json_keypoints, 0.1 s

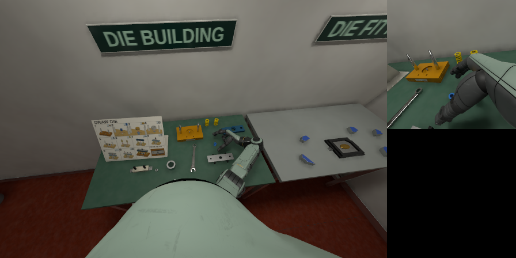R 589 -230 58, 0 79 -61, 100 3 3, 109, tips 20 -10 148, 31 118 151, 8 118 150, -13 48 80. Base. Head -6 52. Camera 105 -8 846, 61 -6 -79, -10 -99 0
{"arm": {"points": [588.8, -324.3, 131.6, 524.3, -231.4, 55.9, 652.9, -227.9, 60.0], "thumb": [19.8, -9.8, 148.4], "index": [30.6, 118.5, 151.3], "middle": [8.1, 117.6, 149.7], "ring": [-13.0, 48.4, 80.0]}, "base": [0.0, 0.0, 0.000], "head": [-0.101, 0.909]}

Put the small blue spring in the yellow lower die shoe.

{"arm": {"points": [588.4, -313.2, 142.8, 532.0, -229.9, 56.7, 643.8, -226.5, 59.5], "thumb": [19.8, 1.2, 148.4], "index": [30.6, 111.5, 150.3], "middle": [8.1, 107.6, 149.7], "ring": [-12.9, 48.4, 80.4]}}
